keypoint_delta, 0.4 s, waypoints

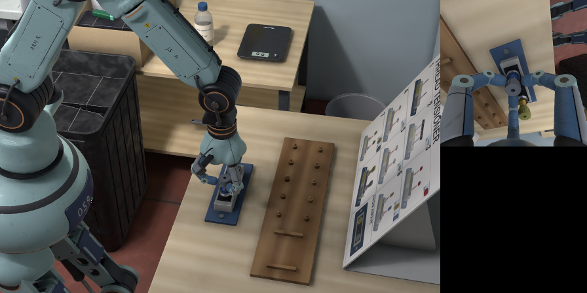R -36 1116 1114, 0 100 -1, -47 0 88, 29, tips 0 -22 133, 20 11 132, -20 11 132. Base. Camera 1182, -3 67 74, 100 4 0

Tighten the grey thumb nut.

R500500500504500508496500492t500503500i498499500m502499500 B500500500
